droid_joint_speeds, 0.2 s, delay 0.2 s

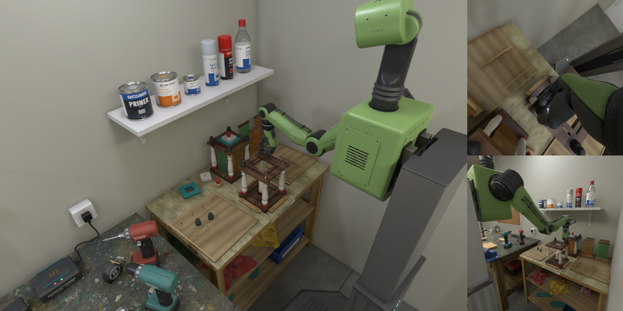R joints 41 -1 64 -106 162, 627 -166 240, 55 20 -81, -77 -25 -58, 18, tips 15 29 124, 23 60 124, 6 66 126, -10 41 61. Torso joints 870. Base. Camera -215 698 1067, 63 -51 -58, -65 -76 -5

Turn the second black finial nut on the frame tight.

[0.00, 0.00, 0.00, 0.00, 0.00, 0.84, -0.004, -0.017, 0.003, 0.003, 0.016, 0.003, 0.001, 0.018, 0.002, 0.000, 0.000, 0.007, 0.000, 0.000, 0.000, 0.00]
